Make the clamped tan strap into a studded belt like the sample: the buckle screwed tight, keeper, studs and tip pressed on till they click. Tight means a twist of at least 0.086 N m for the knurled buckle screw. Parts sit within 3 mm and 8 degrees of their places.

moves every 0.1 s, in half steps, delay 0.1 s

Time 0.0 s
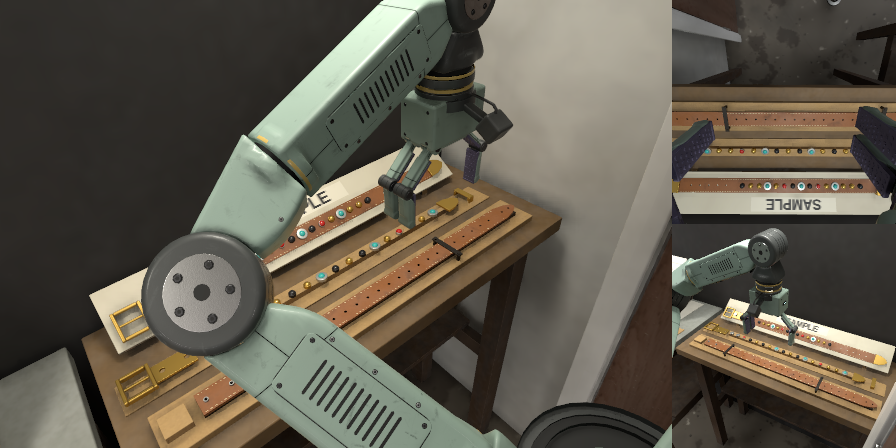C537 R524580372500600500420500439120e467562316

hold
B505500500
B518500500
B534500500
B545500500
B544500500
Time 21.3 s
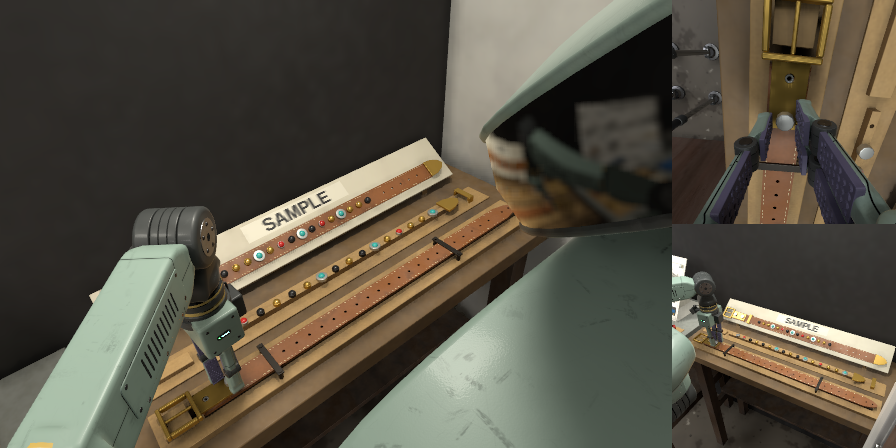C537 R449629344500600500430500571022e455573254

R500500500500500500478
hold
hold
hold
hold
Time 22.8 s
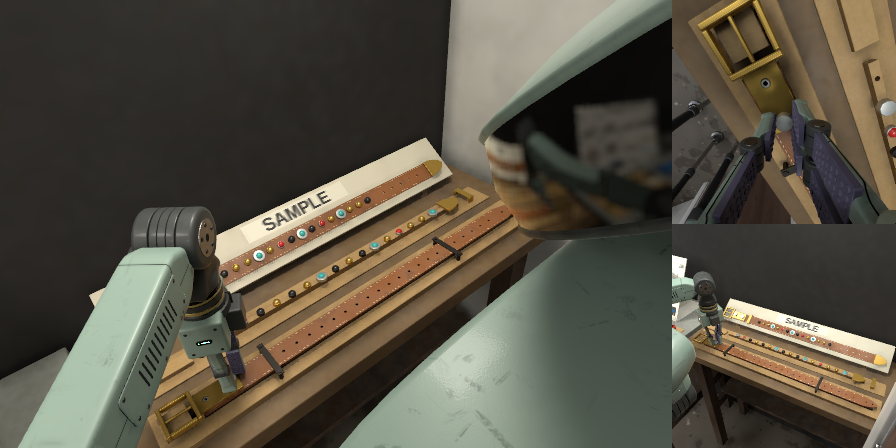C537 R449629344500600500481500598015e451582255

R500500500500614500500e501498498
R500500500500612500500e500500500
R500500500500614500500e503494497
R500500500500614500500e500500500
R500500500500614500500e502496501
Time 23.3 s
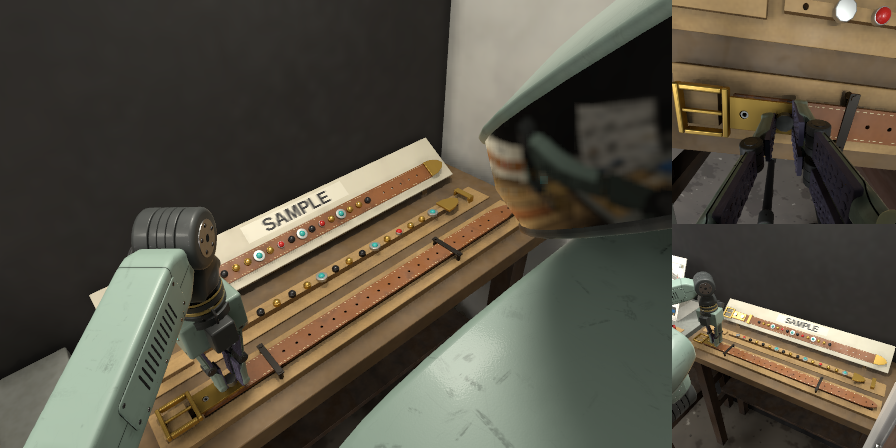C537 R449629344500600500579500562015e450583255

R500500500500614500500e500500500
R500500500500616500500e497506503
R500500500498614499500e499500502
R500500500500614500500e499502502
R500500500500612500500e502496501
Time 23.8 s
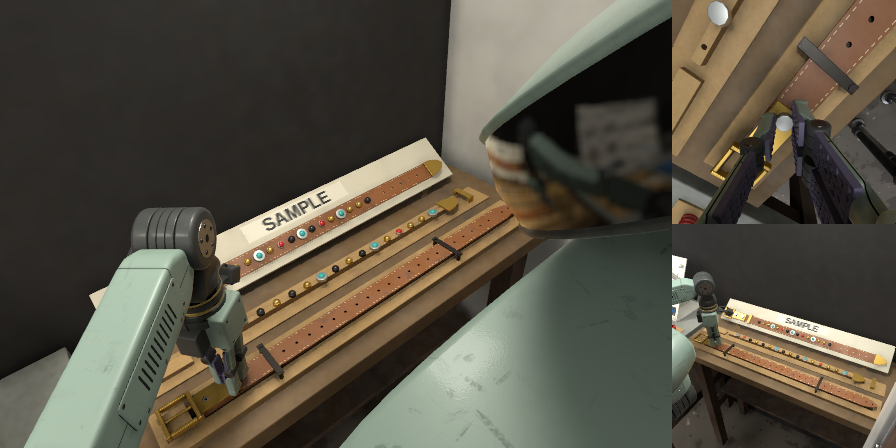C537 R449629344500600500594500466015e450584255

R500500500500612500500e500500500
R500500500500612500500e502494501
R500500500500614500500
R500500500500612500500e500498500
R500500500500614500500e500500500
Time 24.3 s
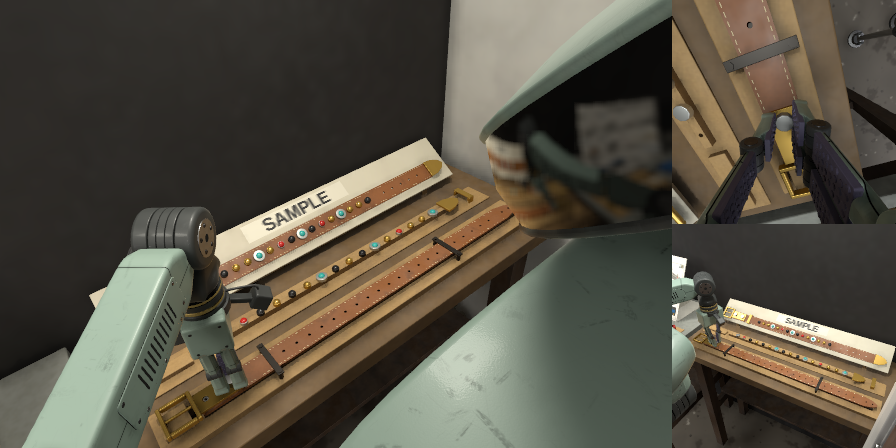C537 R449629344500600500521500402015e450584255

R500500500500612500500e504490498
R500500500500612500500e499502502
R500500500500604500500e504488498
R500500500500568500500e505484497
R500500500502530501500
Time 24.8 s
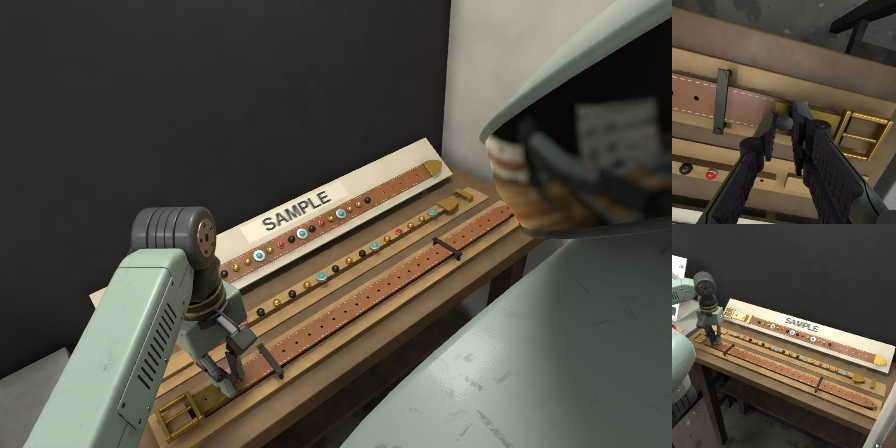C537 R449629344500600500430500428015e450583255

hold
hold
R500500500500498500514
R500500500500498500507
hold
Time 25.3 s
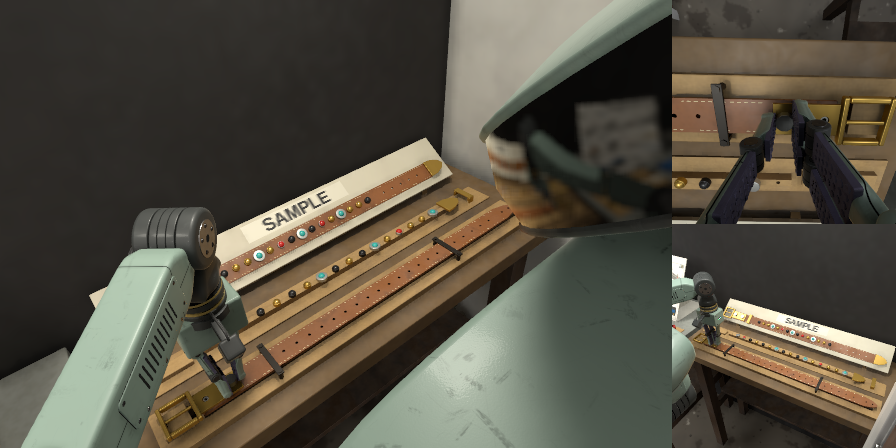C537 R449629344500600500422500438016e451582255

hold
R500500500500494500500
R499500502500456500500
R499500502500414500500
R500500500500390500500e523448498
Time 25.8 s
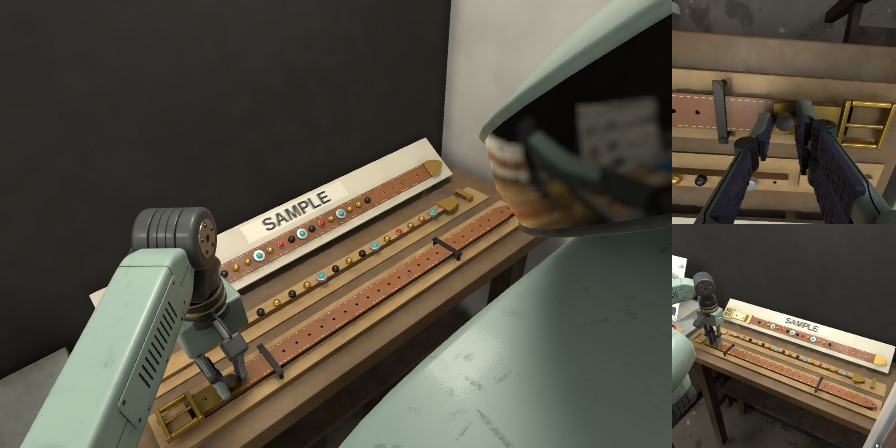C537 R449630344500600500429500429022e451581255

R500500500500386500500e515466497
R500500500500386500500e508482499
R500500500500388500500e501498498
R498500499500386500500e503496497
R498500499500388500500e496510499
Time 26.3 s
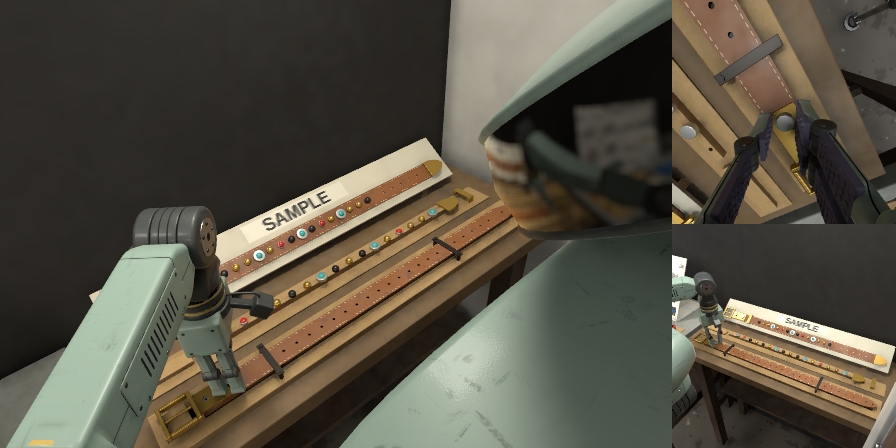C537 R449630344500600500521500402022e454573254

R498500499500386500500e501498498
R500500500500386500500e498504499
R500500500500386500500e504492498
R500500500500386500500e498504499
R498500499500384500500e504492498
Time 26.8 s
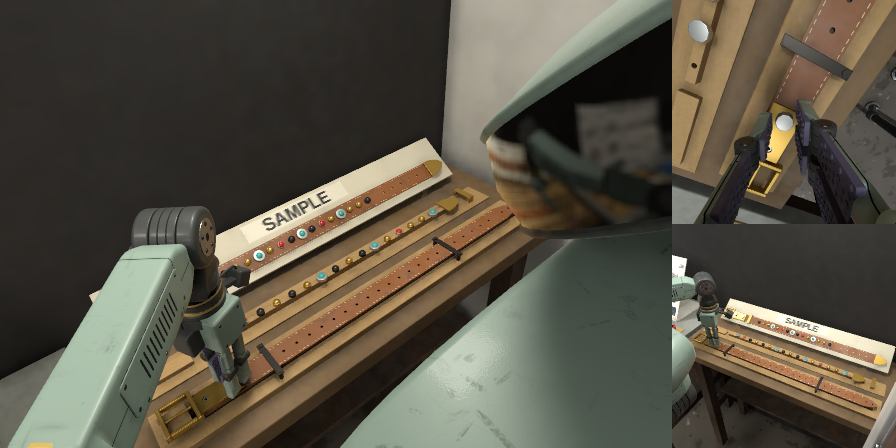C537 R449630344500600500593500464022e454574254

R500500500500386500500e500502497
R501500498500386500500e501500498
R500500500500388500500e497508500
R500500500500388500500e503496500
R500500500500386500500e500500500
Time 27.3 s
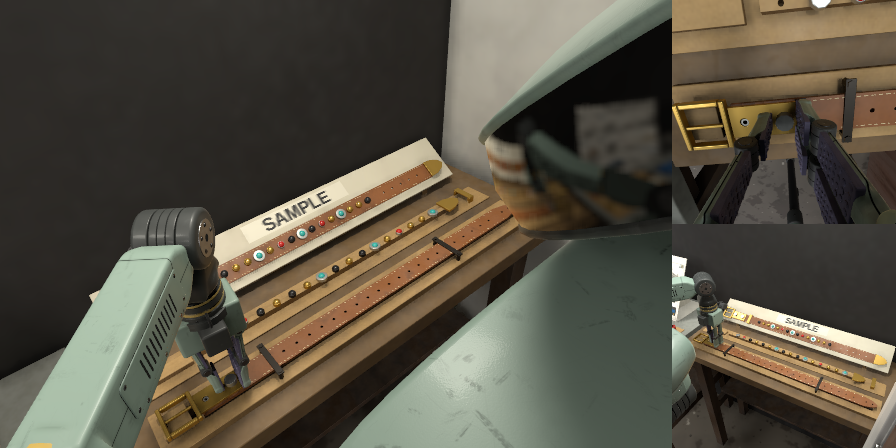C537 R449630344500600500579500561022e454574254

R501500498500388500500e497506500
R500500500500386500500e498502499
R500500500500388500500e500500500
R500500500500386500500e503494503
R502500501500386500500e502498501
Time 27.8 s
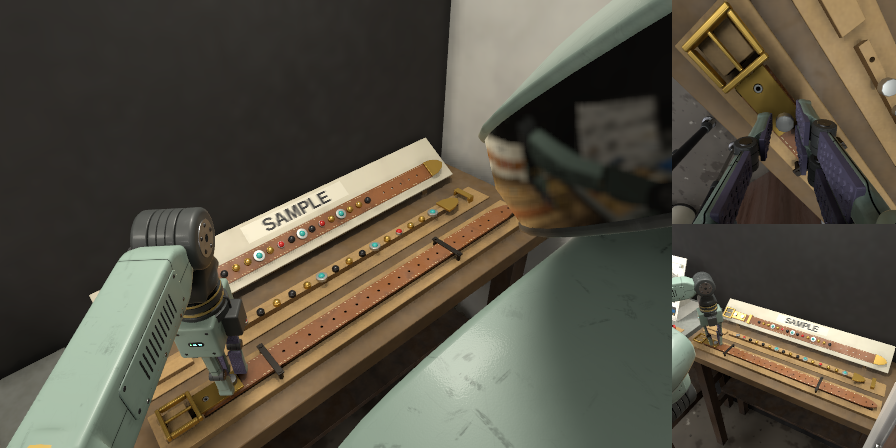C537 R449630344500600500491500600022e454574254

R503500500500394500500e502498501
R502500501500432500500
R500500500500472500500
hold
R500500500500500500478
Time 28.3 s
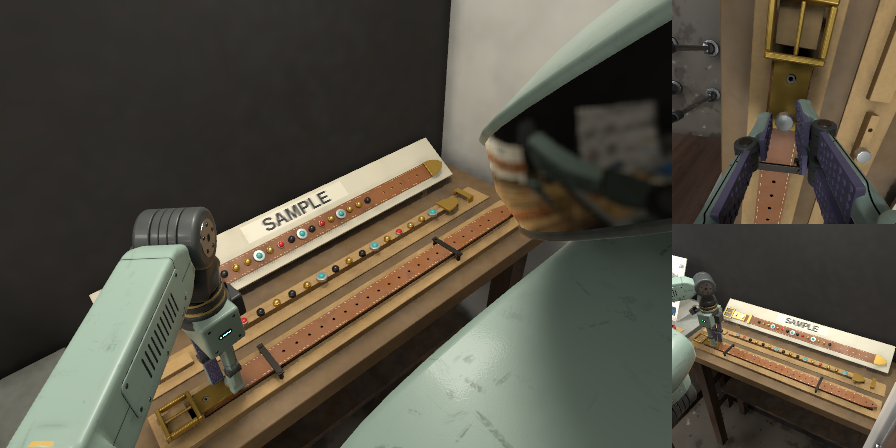C537 R449630344500600500428500570022e455573254

hold
hold
hold
hold
hold
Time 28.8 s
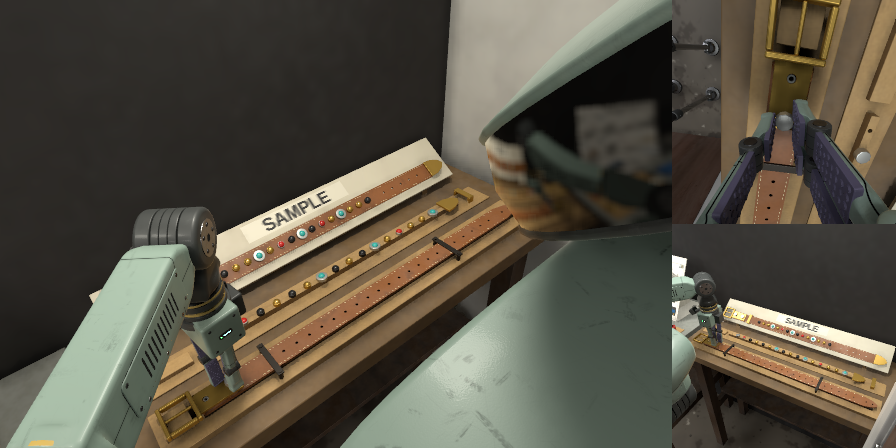C537 R449630344500600500428500570016e455573254

R498500499500508500500
R498500499500544500500
R498500499500586500500
R498500499500608500500e476554506
R498500499500612500500
